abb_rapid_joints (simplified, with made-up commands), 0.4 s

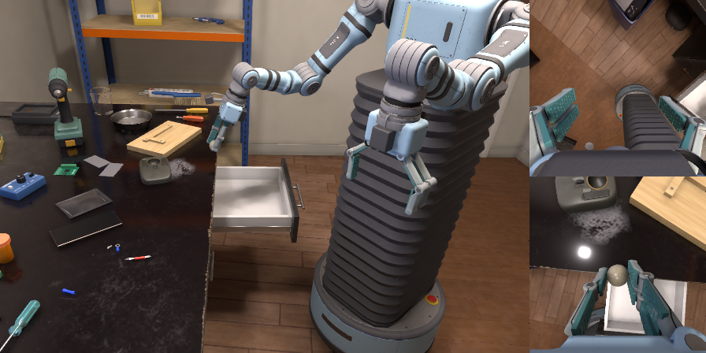R joints 22 25 84 13 -87 -152, 473 -411 815, 31 -22 -92, -53 -85 2, 32. L joints 69 0 46 0 -115 0, 552 213 983, 0 0 -100, 0 -100 0, 120. Torso joints 353. Camera 1112 505 1355, -59 -63 -51, -75 66 5
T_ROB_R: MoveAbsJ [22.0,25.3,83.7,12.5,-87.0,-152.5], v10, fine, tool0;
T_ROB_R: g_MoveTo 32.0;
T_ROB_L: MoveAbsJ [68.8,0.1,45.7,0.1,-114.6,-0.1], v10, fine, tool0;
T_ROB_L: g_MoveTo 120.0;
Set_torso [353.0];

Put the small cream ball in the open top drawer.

T_ROB_R: MoveAbsJ [4.4,30.2,94.5,15.7,-81.6,-141.9], v300, fine, tool0;
T_ROB_R: g_MoveTo 23.8;
T_ROB_L: MoveAbsJ [68.7,0.0,45.9,0.0,-114.6,0.0], v10, fine, tool0;
